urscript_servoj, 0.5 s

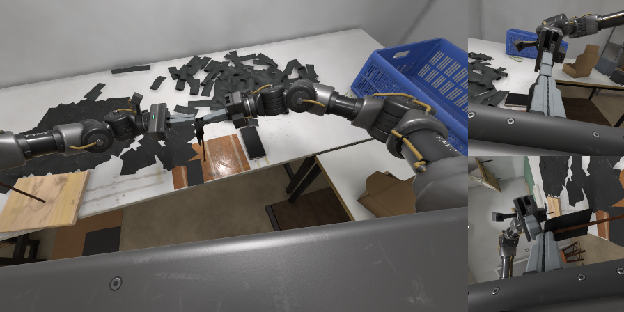R joints 63 32 -79 95 -24 19 -33, 529 24 213, 0 97 -26, 2 -26 -97, 2. L joints 71 42 -109 93 18 40 -111, 528 75 221, 0 -100 0, -100 0 -2, 1. Torso joints 735. Base. Camera 118 -8 665, 51 -6 -86, -12 -99 0
servoj([1.0918, 0.5565, -1.3822, 1.6655, -0.4274, 0.3366, -0.5790]) # right
rq_move(252) # right
servoj([1.2400, 0.7380, -1.8965, 1.6172, 0.3086, 0.6909, -1.9448]) # left
rq_move(253) # left
set_torso([0.735])
set_base([0.000, 0.000, 0.0000])

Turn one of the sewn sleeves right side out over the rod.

servoj([1.0468, 0.5319, -1.4365, 1.6011, -0.3724, 0.3608, -0.6245]) # right
rq_move(255) # right
servoj([1.1631, 0.7071, -1.9012, 1.5345, 0.3369, 0.7383, -1.9749]) # left
rq_move(255) # left
set_base([0.000, 0.000, 0.0001])
